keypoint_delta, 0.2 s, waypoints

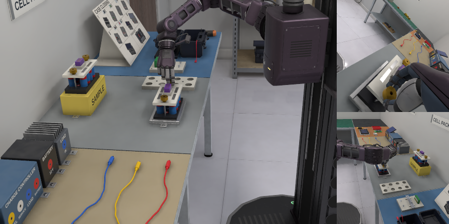R -27 684 1561, 0 100 1, -8 1 -100, 19, tips 11 23 104, 21 54 105, 5 55 105, -8 34 54, -18 33 48. Base. Camera 1562, -3 46 89, 100 5 0

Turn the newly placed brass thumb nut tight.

R499500500517501479488501522t505520494i498488496m500488495r500500497l500501497 B500500500
